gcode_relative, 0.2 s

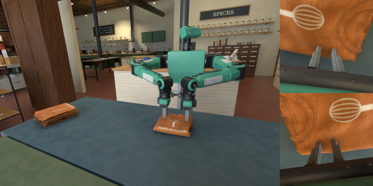R 720 -66 40, -1 0 -100, 100 0 -1, 24. L 721 65 40, -1 -1 -100, -100 0 1, 24. Base. Camera 1552 101 459, -89 -35 -30, -35 93 -5

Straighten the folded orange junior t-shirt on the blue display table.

T1 G91 G1 X0.5 Y0.0 Z-0.9
T2 G91 G1 X0.6 Y0.1 Z-0.9
